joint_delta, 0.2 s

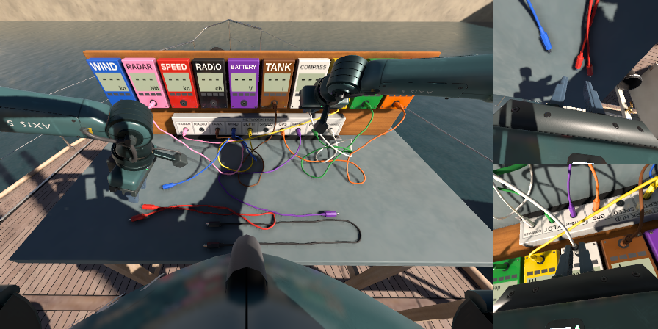R joints 111 41 -115 99 -120 56 -108, 621 -196 161, 71 -1 -71, 1 100 0, 13. L joints 118 48 -125 125 -90 89 -20, 368 267 80, 2 37 -93, -100 3 -1, 31. Torso joints 361. Base. Head 0 46. Camera 110 0 440, 70 0 -72, 0 -100 0

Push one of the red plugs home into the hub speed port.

R494489502478512495487487 B500500500
